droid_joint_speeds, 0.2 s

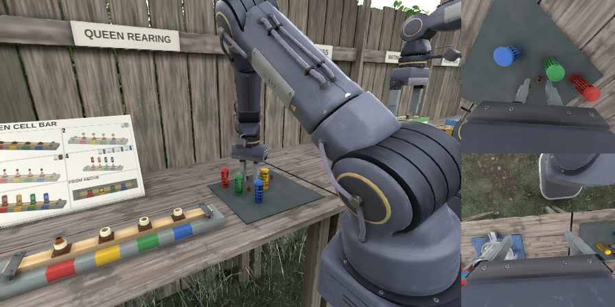R joints 18 -16 17 116 -16 80 1, 279 -281 265, 0 0 -100, 0 100 0, 110. L joints -4 45 9 92 -33 52 -22, 506 132 46, 0 0 -100, 82 57 0, 32. Torso joints 523. Base. Camera -71 500 339, 85 -44 -28, -47 -88 -3

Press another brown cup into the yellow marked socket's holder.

[0.00, 0.00, 0.00, 0.00, 0.00, 0.00, 0.00, 0.00, 0.03, 0.08, -0.03, -0.01, -0.03, -0.08, -0.01, 0.71, 0.000, 0.000, 0.000, 0.00]
